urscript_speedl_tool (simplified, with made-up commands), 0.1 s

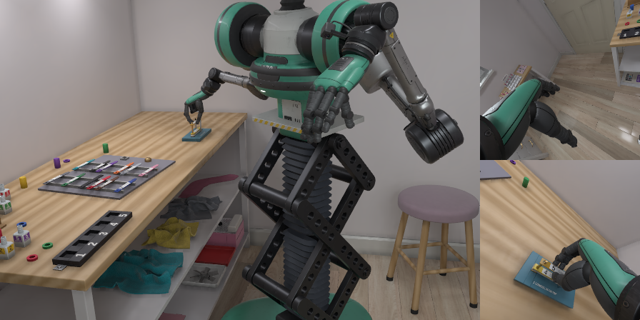R -214 504 2096, -3 100 1, -97 -4 24, 9, tips 16 34 124, 25 58 126, 7 58 126, -10 43 56, -22 42 51. L 158 243 916, 0 100 0, 79 0 62, 96, tips 15 12 123, 21 -106 124, 4 -106 125, -13 -107 122, -28 -104 102. Base. Camera 576, -1 31 95, 100 4 0

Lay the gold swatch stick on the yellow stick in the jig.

right: speedl(in_tool([-0.001, 0.000, 0.012, -0.01, -0.04, 0.00]), a=5)
right: rq_move(255)
right: set_thumb([0.000, 0.000, 0.000])
right: set_index([0.000, 0.000, 0.000])
right: set_middle([0.000, 0.000, 0.000])
right: set_ring([0.000, 0.000, 0.000])
right: set_little([0.000, 0.000, 0.000])
left: speedl(in_tool([0.000, 0.000, 0.000, 0.00, 0.00, 0.00]), a=5)
left: rq_move(0)
left: set_thumb([0.000, 0.000, 0.000])
left: set_index([0.000, 0.000, 0.000])
left: set_middle([0.000, 0.000, 0.000])
left: set_ring([0.000, 0.000, 0.000])
left: set_little([0.000, 0.000, 0.000])
set_base([0.000, 0.000, 0.00])
